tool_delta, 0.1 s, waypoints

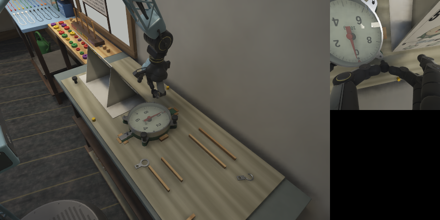R -42 610 770, -8 99 14, -48 -16 86, 18, tips 0 -23 159, 30 95 176, 0 19 160, -30 95 177. Camera 722, 1 69 72, 100 -1 0

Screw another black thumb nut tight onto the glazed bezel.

R497495515500499500486t500513493i500500500m500481489r500500500
